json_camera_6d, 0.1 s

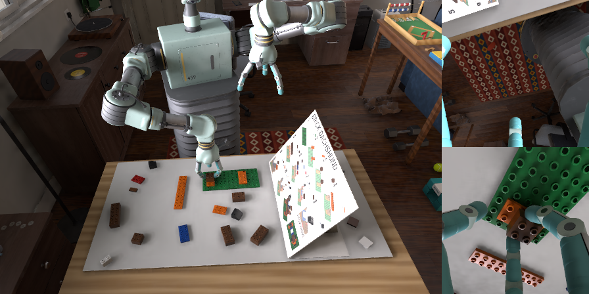R -44 102 1145, 5 73 68, 6 68 -73, 44, tips 0 -43 146, 21 9 150, -22 9 150. L 148 -231 1044, 5 73 68, -96 22 -16, 142, tips 0 82 147, 71 -41 147, -71 -41 147. Base. Camera 906, -5 -73 -68
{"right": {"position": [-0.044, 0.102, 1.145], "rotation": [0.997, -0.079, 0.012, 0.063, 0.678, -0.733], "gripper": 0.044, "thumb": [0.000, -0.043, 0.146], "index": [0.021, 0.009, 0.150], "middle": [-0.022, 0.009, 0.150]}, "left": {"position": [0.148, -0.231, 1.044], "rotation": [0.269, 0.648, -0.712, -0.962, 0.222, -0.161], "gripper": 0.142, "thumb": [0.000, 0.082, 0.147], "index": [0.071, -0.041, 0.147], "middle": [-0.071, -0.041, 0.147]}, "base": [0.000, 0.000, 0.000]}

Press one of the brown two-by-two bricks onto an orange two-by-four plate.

{"right": {"position": [-0.042, 0.102, 1.147], "rotation": [0.997, -0.079, 0.012, 0.062, 0.678, -0.733], "gripper": 0.029, "thumb": [0.000, -0.042, 0.146], "index": [0.010, 0.008, 0.147], "middle": [-0.011, 0.008, 0.147]}, "left": {"position": [0.148, -0.230, 1.044], "rotation": [0.269, 0.649, -0.712, -0.962, 0.223, -0.161], "gripper": 0.142, "thumb": [0.000, 0.082, 0.147], "index": [0.071, -0.041, 0.147], "middle": [-0.071, -0.041, 0.147]}, "base": [0.000, 0.000, 0.000]}
